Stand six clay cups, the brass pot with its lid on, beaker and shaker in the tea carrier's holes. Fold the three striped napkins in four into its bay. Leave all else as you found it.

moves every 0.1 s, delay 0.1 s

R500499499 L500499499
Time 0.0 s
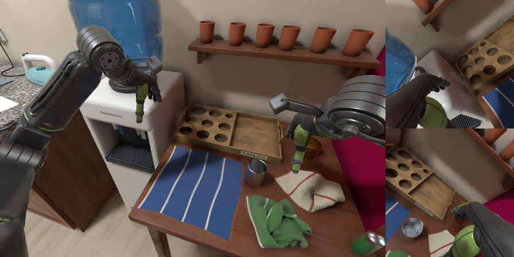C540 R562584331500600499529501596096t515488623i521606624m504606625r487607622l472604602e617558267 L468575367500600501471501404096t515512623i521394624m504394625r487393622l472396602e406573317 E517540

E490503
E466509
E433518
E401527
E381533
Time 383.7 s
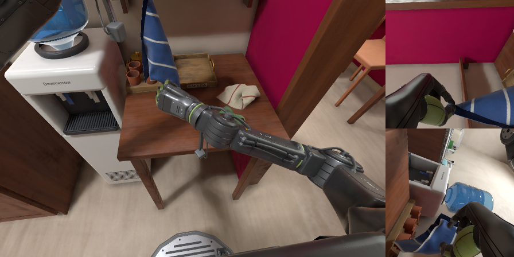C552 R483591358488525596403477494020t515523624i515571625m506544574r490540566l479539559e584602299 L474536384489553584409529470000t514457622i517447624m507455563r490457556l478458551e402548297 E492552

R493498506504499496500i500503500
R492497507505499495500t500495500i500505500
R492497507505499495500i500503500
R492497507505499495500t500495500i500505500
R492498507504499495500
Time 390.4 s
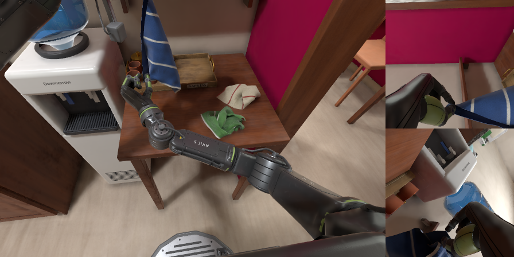C552 R459591374512476596401501513002t515535624i516559626m506544574r490540566l479539560e549609301 L474536384490553584409529470000t514457622i517447624m507455563r490457556l478458551e402548297 E492552

Rt500503499i500496499m499500500r499500500l501500500
Rt501509497i502491497m500500498r500500498l500500499
Rt502516494i503484493m500500497r500500497l501500497
Rt502519492i503482491l501500497
Rt501517493i501484492m500500497r500500497
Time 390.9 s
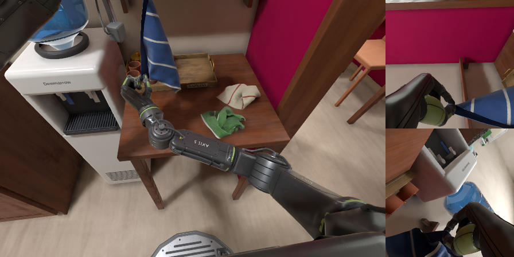C552 R459591374512476596401501513000t515541622i520551624m506544570r490540562l479539556e549609301 L474536384490553584409529470000t514457622i517447624m507455563r490457556l478458551e402548297 E492552

Rt501514495i498486494m500500497r500500497l500500498
Rt503512495i502487494m500500497l500500498
Rm500500497r500500497l500501498
Rt503513495i502487494m500500497r500501497l500501498
Rm500500497l500501498
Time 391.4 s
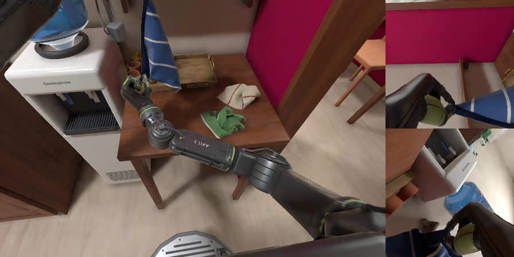C552 R459591374512476596401501513000t515541622i519551624m506544566r490540559l479540553e549609301 L474536384490553584409529470000t514457622i517447624m507455563r490457556l478458551e402548297 E492552

Rt502512496m500500497r500501498l500501498
Ri502488495m500501498r500501499
Rl500501499
Rm500501499r499501499
Rt503512495r499501499
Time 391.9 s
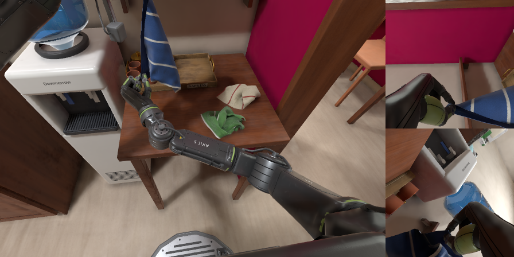C552 R459591374512476596401501513000t513542623i517552624m506545563r490542556l478542551e549609301 L474536384490553584409529470000t514457622i517447624m507455563r490457556l478458551e402548297 E492552

Rr500501499
Rr500501499
hold
L501499499
R503496497498499501500 L499500499
R505493496496499502500 L497502499499500500500
R509489494493498504500 L493505500498499499500
R513485493490497506500 L489507500497499499500
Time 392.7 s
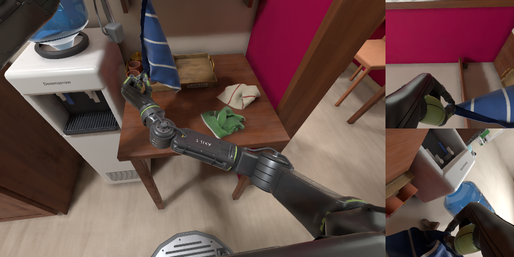C552 R461589372511482598401498511000t513541623i517551624m506545563r490543556l478542551e551609301 L473537384489554583410529469000t514457622i517447624m507455563r490457556l478458551e401548296 E492552

R516481491487497507500e517490509 L486509500496499498500
R517478489485496507500 L484510501496499498500
R518478489484496508500 L483511501496499498500
R518478489484496508500 L482512501495499498500
R518478489484496508500 L482511501495498498500
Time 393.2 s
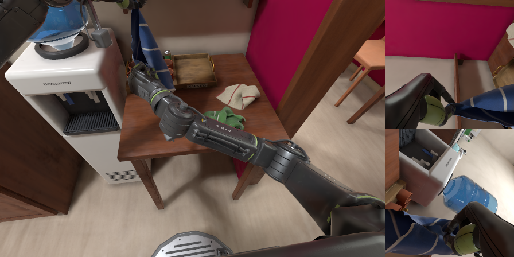C552 R470580367504510599401487506000t513541623i517551624m506545563r490543556l478542551e560603306 L463544385490561578411530465000t514457622i517447624m507455563r490457556l478458551e396551293 E492552

R518478489484496508500 L483511501495498498500
R518478490484496508500 L483512501496499498500
R518478490484496508500 L483512501496499498500
R517478491484496508500 L484511501496498499500
R516479492485497507500 L486510500496498499500
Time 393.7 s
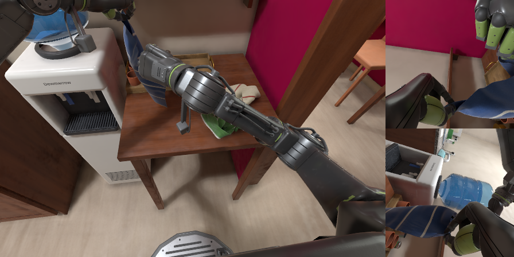C552 R478570362493538592404474504000t513541623i517551624m506545563r490543556l478542551e568596310 L454551386490568573413530460000t514457622i517447624m507455563r490457556l478458551e393554290 E492552

R513480495485499507500 L488508500496499498500t502493498i501508497m500500502r500501502l500501501
R510481498485501507500i502488495 L491507499496499498500t502502501i500500499m500503505r500501503l501502505
R507482502485502506500 L494506498497498498500t501508502i499495501m500501509r500502508l501503506
R506483504485503505500 L496505498498498498500t502512502i499492501r500502507l500501505
R505484504485504504500 L497504499498498498500t501511501i499492501m500499505l500500502
